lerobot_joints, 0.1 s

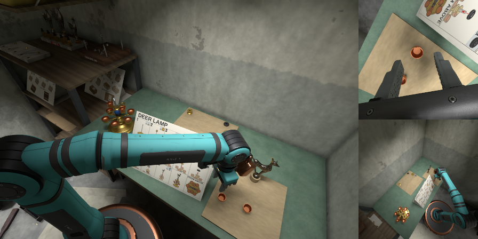R joints 64 -8 109 0 79 -4, 290 -460 166, 0 1 -100, 86 51 1, 49. Camera -76 -372 805, 72 16 -67, 24 -97 2
{"j1.pos": 63.6, "j2.pos": -7.5, "j3.pos": 108.9, "j4.pos": 0.4, "j5.pos": 78.9, "j6.pos": -4.3, "grip.pos": 45}

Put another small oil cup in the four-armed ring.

{"j1.pos": 64.4, "j2.pos": -3.7, "j3.pos": 111.1, "j4.pos": 0.1, "j5.pos": 72.6, "j6.pos": -5.1, "grip.pos": 45}
